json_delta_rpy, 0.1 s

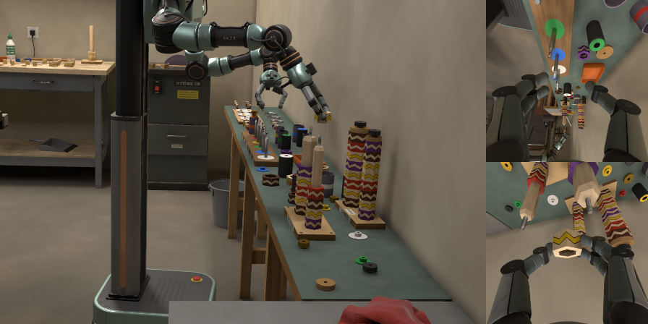R 551 -660 312, 56 -10 -82, 13 99 -3, 34, tips 0 -26 145, 12 26 146, -12 25 146. L 416 202 195, 7 -57 -82, 99 12 0, 55, tips 0 37 145, 12 -35 146, -12 -35 146. Base. Camera 411 -2380 594, -4 97 -24, 100 5 5

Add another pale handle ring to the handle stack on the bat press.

{"right": {"position": {"x": -2.4, "y": -17.5, "z": -2.0}, "rotation": {"roll": 0.5, "pitch": -0.3, "yaw": -2.9}, "grip": 0.15}}
